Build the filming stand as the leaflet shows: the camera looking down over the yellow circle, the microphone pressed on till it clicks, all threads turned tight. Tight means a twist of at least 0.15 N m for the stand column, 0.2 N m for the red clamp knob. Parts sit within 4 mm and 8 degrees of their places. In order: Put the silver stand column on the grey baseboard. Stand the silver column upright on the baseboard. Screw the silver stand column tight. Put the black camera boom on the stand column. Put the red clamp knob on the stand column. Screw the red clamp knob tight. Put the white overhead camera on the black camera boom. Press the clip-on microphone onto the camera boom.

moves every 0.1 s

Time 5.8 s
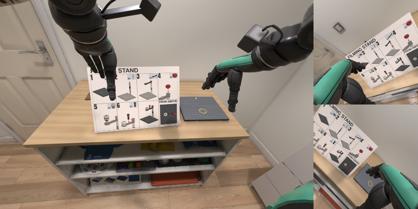C539 R545549328501600500470500596096t515488623i521606624m504606625r487607622l472604602e618509251 L468541326500600500529500404096t515512623i521394624m504394625r487393622l472396602e400513264 E483530

hold
R500497499 L500497499e501502502
R500490499e503499503 L500490499e502505504
R500482499501500500500e505496506 L501482498e505503504
R501475499e505491508 L501475498501500500500e507498503
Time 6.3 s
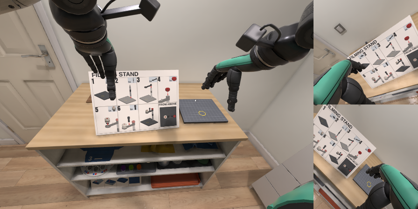C538 R544548329501600501470499595096t515488623i521606624m504606625r487607622l472604602e619512253 L468540327500600500529500404096t515512623i521394624m504394625r487393622l472396602e401518267 E483530

R501471498e504487508 L500470499e508493502
R500473499e503488509 L500473499e508491501
R499477500e502489508 L500478500e507490500
R500481501e502489507 L499482501e505490499
R500481501e502489506 L499481501e506489499
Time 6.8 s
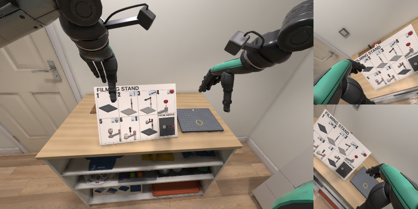C535 R543548334501600501470499595096t515488623i521606624m504606625r487607622l472604602e619520263 L466541332500600501529501404096t515512623i521394624m504394625r487393622l472396602e402528273 E483530

R500480500e501489507 L500480500e506488499
R500480499e501491508 L500480500e507490500
R500480500e500491509 L500480500e508492500
R499483501499500500500e500489507 L500484501499500500500e508494500
R499490501e500493506 L499492501e507501501
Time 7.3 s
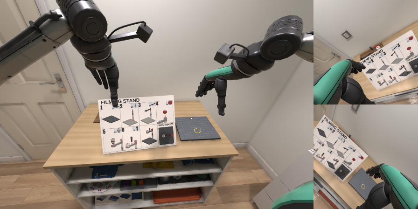C533 R541552339500600500470500595096t515488623i521606624m504606625r487607622l472604602e618528271 L464544337500600500529500404096t515512623i521394624m504394625r487393622l472396602e404536277 E483530

R499497501e500500504 Le506507502
hold
hold
hold
hold
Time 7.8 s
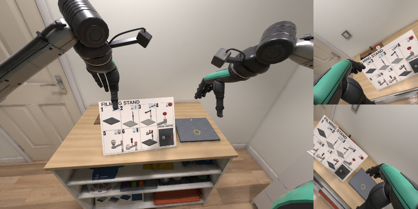C533 R541553339501600500470500595096t515488623i521606624m504606625r487607622l472604602e617529272 L464545337500600500529500404096t515512623i521394624m504394625r487393622l472396602e405539277 E483530

hold
L500499500 B501500496
B503501489
B505501479
R500500501 B508501470
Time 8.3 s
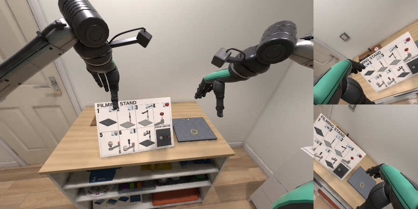C533 R541553339501600500470500595096t515488623i521606624m504606625r487607622l472604602e617529274 L464545337500600500529500404096t515512623i521394624m504394625r487393622l472396602e405539276 E483530

B510501461
B512502452
B514502444
B517502437
B518503431
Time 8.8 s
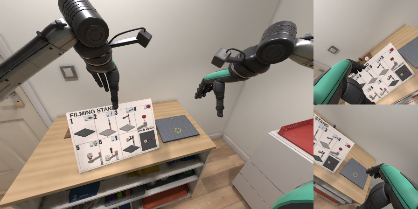C533 R541553339501600500470500595096t515488623i521606624m504606625r487607622l472604602e618529273 L464545337500600501529500404096t515512623i521394624m504394625r487393622l472396602e405539278 E483530

B519503425
B520503420
B522502417
B522502414
B523502413
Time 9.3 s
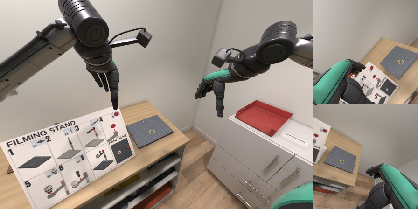C533 R541553339501600500470500595096t515488623i521606624m504606625r487607622l472604602e618529273 L464545337500600500529500404096t515512623i521394624m504394625r487393622l472396602e406539277 E483530

B523503412
B523503412
B522503414
B521503417
B520503420
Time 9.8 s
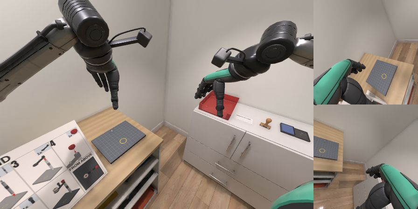C533 R541553339500600500470500595096t515488623i521606624m504606625r487607622l472604602e617529275 L464545337500600500529500404096t515512623i521394624m504394625r487393622l472396602e405539274 E483530

B520502425
B518502431
B516502437
B514502444
B513502452
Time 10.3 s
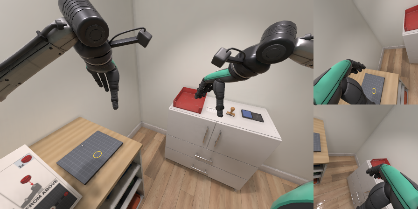C533 R541553339500600500470500595096t515488623i521606624m504606625r487607622l472604602e617529274 L464545337500600500529500404096t515512623i521394624m504394625r487393622l472396602e405539275 E483530

B510502460
B508501469
B506501479
B503501489
hold
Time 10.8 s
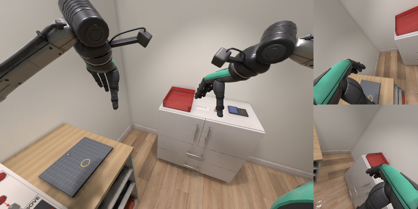C533 R541553339500600500470500595096t515488623i521606624m504606625r487607622l472604602e617529272 L464545337500600500529500404096t515512623i521394624m504394625r487393622l472396602e405539277 E483530

hold
hold
hold
hold
E502500
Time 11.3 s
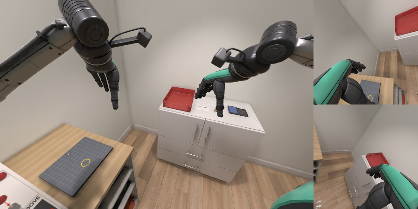C533 R541553339500600500470500595096t515488623i521606624m504606625r487607622l472604602e617529272 L464545337500600500529500404096t515512623i521394624m504394625r487393622l472396602e405539277 E483530

E516501
E542504
E576507
E609510
E635512
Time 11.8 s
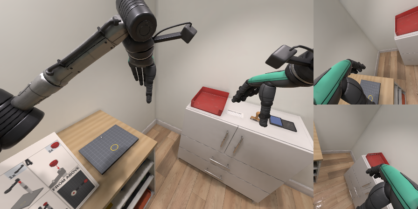C534 R572552321501600500501500600096t515488623i521606624m504606625r487607622l472604602e625528234 L498544342500600500499500400096t515512623i521394624m504394625r487393622l472396602e424538303 E501531

E651514
E655514
E646513
E625511
E594509
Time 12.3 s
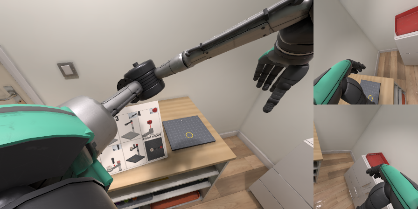C537 R613551247500600500568500573096t515488623i521606624m504606625r487607622l472604602e593527147 L573543313501600500431500427096t515512623i521394624m504394625r487393622l472396602e492537334 E543535

E558506
hold
hold
hold
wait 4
Lr500502500
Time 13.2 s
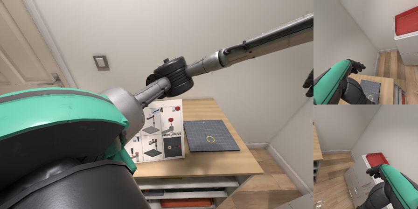C538 R614551230500600500578500562096t515488623i521606624m504606625r487607622l472604602e580527134 L584543301500600500422500438096t515512623i521394624m504394625r487393622l472396602e507537333 E552536

Li501500500m501500500r500520501l501508504
Li502500500r501552487l503537506
Li502500500m502500500r502561457l507561486
Lr502540448l506552460
Lr502512463l504525456
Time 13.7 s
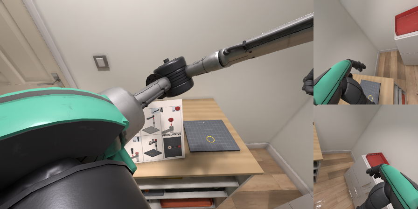C538 R614551230500600500578500562096t515488623i521606624m504606625r487607622l472604602e580527134 L584543301501600500422500438096t515512623i523394624m506394625r490460575l479461578e507537333 E552536

Lr501501488l500503475
Lr500500498l500500492
L498500501t500498501i500506501m500503500r500500497l500499495
L492502508500498500500t500492501i500511501m500508500e489497508
L483504518499496501500t500489501i501514501m500512500e477493516
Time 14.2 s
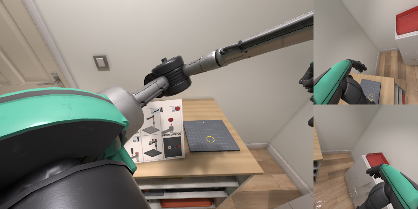C538 R614551230500600500578500562096t515488623i521606624m504606625r487607622l472604602e579527134 L582544303500600500423500437090t515507624i523404626m506400625r490460567l478461560e505537335 E552536

L472506529498494501500t500488501i501512500m500512500e463489523
L464508537497492502500t500488500i500511500m500512500e451486526
L458510544497491502500t500488500i500511500m500512500e441485525
L455511547497490502500t500488500i500511500m500512500e440494520
L453512548497490502500t500488500i500511500m500512500e440505515
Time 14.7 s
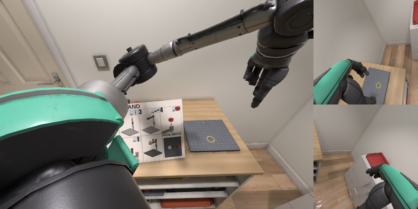C538 R614551230500600500578500562096t515488623i521606624m504606625r487607622l472604602e580528134 L565548320498600496432496427056t515490625i524421626m506417625r490460566l478461560e481531346 E552536

L453511548497490503500t500490500i500505500m500510500e444507509
L453512548497490503500t500497500i500504500m500505500
L453512548497490503500t500497500m500503500
L453512548497490503500i500502500
L453512548497489503500t500490498i499505499m500506499r500500498l501500498
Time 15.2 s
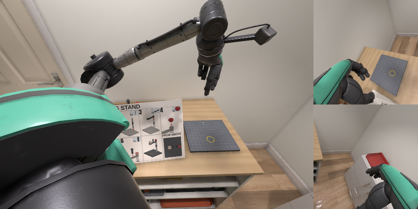C538 R614551230500600500578500562096t515488623i521606624m504606625r487607622l472604602e580528134 L539555347496599489447488416037t515480625i524428626m506428625r490460566l478461560e452535347 E552536

L453511548498489502500t500499500i500501500m500501500r500500499l501500500
L453512548498490502500t500501500i500498500m500499500
L453512549497490502500r500500501
L453512548497489503500t500501500
L451513546497489503500
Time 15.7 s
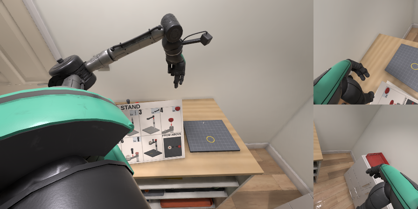C538 R614551230500600500578500562096t515488623i521606624m504606625r487607622l472604602e580528134 L515561372495598483464482408036t515479624i524427625m506428625r490460566l479461559e430535341 E552536

L449517541498490502500
L446522531498491501500
L443527521498491501500
L441531513498491501500e466492471
Re499497500 L441533510498492501500
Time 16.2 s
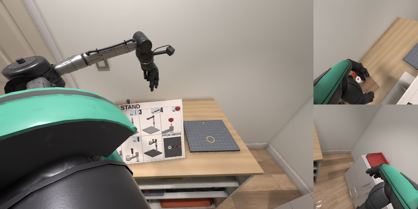C538 R614551230500600500578500562096t515488623i521606624m504606625r487607622l472604602e580528134 L487574384496597477480477405036t515479624i524427625m506428625r490460566l479461560e413531329 E552536

L442533508497492501500
L441533508497492501500
L441534508498492501500
L441534508498492500500
L443536509498493500500
